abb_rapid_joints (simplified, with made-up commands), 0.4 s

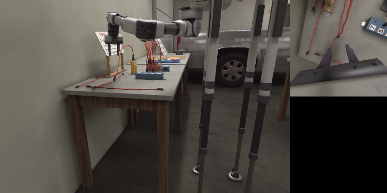R joints -64 87 77 111 -94 -87 9, 727 27 1001, 15 -22 -96, -83 -56 -1, 44. Torso joints 666. Base. Camera 195 1185 1102, 26 -92 -31, -97 -26 -3
MoveAbsJ [-64.1,87.1,77.4,111.4,-94.0,-87.3,9.0], v10, fine, tool0;
g_MoveTo 43.6;
Set_torso [665.5];
Set_base [0.0,0.0,0.0];

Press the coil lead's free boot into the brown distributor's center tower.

MoveAbsJ [-58.9,82.9,85.2,101.1,-91.6,-88.0,45.7], v300, fine, tool0;
Set_torso [664.3];
